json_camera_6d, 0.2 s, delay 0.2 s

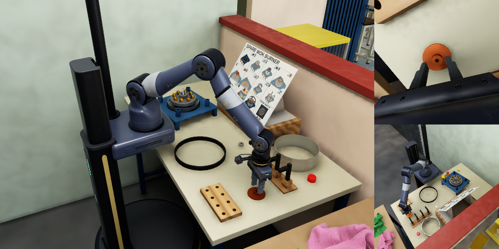R 279 247 1340, 2 85 53, -31 -50 81, 40. Base. Camera 965, -2 -85 -53
{"arm": {"position": [0.279, 0.247, 1.340], "rotation": [-0.951, 0.174, -0.254, -0.308, -0.496, 0.812], "gripper": 0.040}, "base": [0.000, 0.000, 0.000]}

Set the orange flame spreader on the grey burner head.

{"arm": {"position": [0.280, 0.266, 1.353], "rotation": [-0.952, 0.174, -0.253, -0.306, -0.495, 0.813], "gripper": 0.040}, "base": [0.000, 0.000, 0.000]}
